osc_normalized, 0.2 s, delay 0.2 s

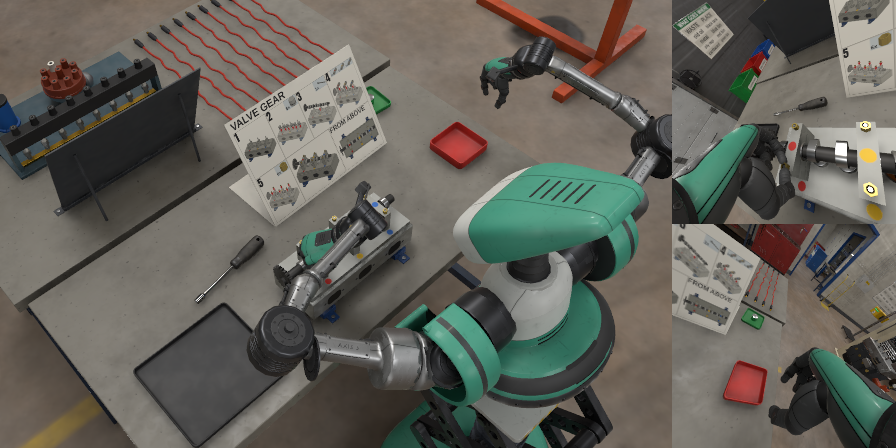R 472 -400 252, -1 0 -100, 97 -26 -1, 22, tips 15 21 124, 16 72 125, 6 44 74, -10 40 66, -21 39 60. L 421 194 154, 0 -2 -100, -74 -68 2, 0, tips 18 -35 106, 20 -56 108, 7 -45 63, -10 -43 56, -22 -42 51. Base. Camera -256 697 1404, 47 -38 -80, -65 -76 -2

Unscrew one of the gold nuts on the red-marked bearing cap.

[0.000, 0.000, 0.000, 0.000, 0.000, 0.000, 0.54, 0.000, 0.000, 0.000, 0.000, 0.000, 0.000, 0.000, 0.000, 0.000, 0.000, 0.000, 0.000, 0.000, 0.000, 0.000, -0.004, -0.008, -0.002, 0.008, -0.001, 0.623, 1.00, 0.001, 0.016, 0.005, -0.001, -0.018, 0.009, 0.000, 0.000, 0.000, 0.000, 0.000, 0.000, 0.000, 0.000, 0.000, 0.000, 0.000, 0.000]
